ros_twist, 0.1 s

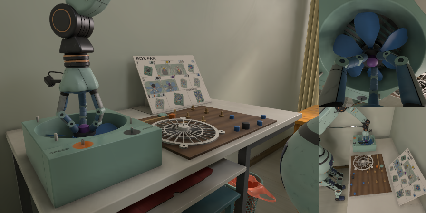R 481 287 86, -1 -1 -100, 7 -100 1, 29, tips 0 -23 146, 21 6 145, -18 15 146. Base. Camera -65 481 255, 75 -62 -22, -64 -77 -2

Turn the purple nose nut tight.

twist: {linear: {x: 0.000, y: 0.000, z: 0.000}, angular: {x: 0.00, y: 0.00, z: 0.00}}
gripper: {position: 0.029}
thumb: {thumb_x: 0.000, thumb_y: 0.000, thumb_z: 0.000}
index: {index_x: 0.000, index_y: 0.000, index_z: 0.000}
middle: {middle_x: 0.000, middle_y: 0.000, middle_z: 0.000}
cmd_vel: {linear: {x: 0.000, y: 0.000}, angular: {z: 0.00}}
